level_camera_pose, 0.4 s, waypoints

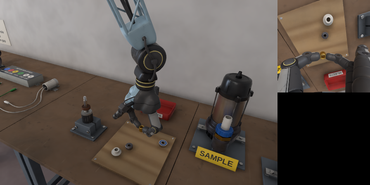R 21 443 513, -3 100 4, -69 -5 73, 15, tips 0 -23 158, 30 111 168, 0 16 160, -30 112 167. Camera 1274, 1 50 87, 100 -3 0
R505611378497600504431495573015t500500500i500500500m500500500r500500500

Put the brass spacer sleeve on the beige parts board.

R506616378496600503431495573000t500501499i500506495m500496498
